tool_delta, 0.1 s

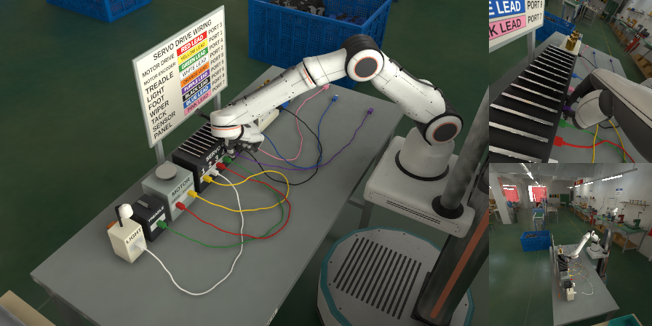R -44 1020 1175, -19 97 15, 63 0 78, 0, tips 20 53 176, 25 83 179, 10 64 89, -15 61 79, -32 60 72. Base. Camera 1095, -1 67 74, 100 1 0

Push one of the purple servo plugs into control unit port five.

R506498501501501500501t505525490i503471488m500500500r499501500l501500500 B500500500
